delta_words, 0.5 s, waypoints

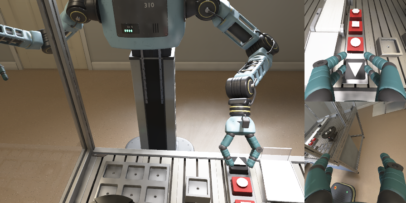R -594 461 777, 29 58 -76, -94 33 -10, 112, tips 19 -66 131, 19 66 131, -19 66 131, -19 -66 131. L 217 636 539, -8 73 -68, -99 0 12, 38, tips 19 27 131, 19 -27 131, -19 -30 131, -19 30 131. Camera 1501, -4 59 80, 100 6 0

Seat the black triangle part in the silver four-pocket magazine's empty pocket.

R right 0 tipaway 0 L left 1 down 6 open 1t500500500m500538485r500461484
